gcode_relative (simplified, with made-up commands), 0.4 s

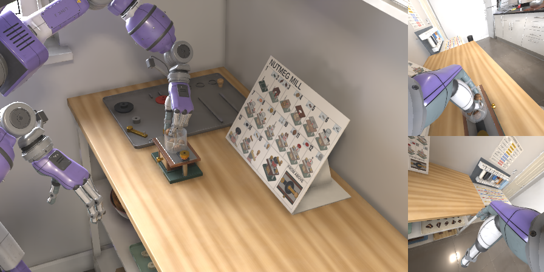R 457 -154 264, 0 0 -100, 100 0 0, 96, tips 15 -12 123, 21 106 124, 4 106 125, -13 107 122. L 436 385 133, -22 -21 -95, -70 71 0, 9, tips 15 -29 124, 15 -62 125, 7 -44 67, -10 -41 60. Base. Camera 1096 -1062 1120, -30 79 -54, 93 36 0

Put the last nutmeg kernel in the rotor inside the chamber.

T2 G91 G1 X0.0 Y0.0 Z-1.1 A0.0 B0.0 C0.0 S11.9
T2 M100 (thumb) 0.0 5.6 1.1
T2 M100 (index) -0.9 -5.7 1.2
T2 M100 (middle) 0.0 0.0 -1.8
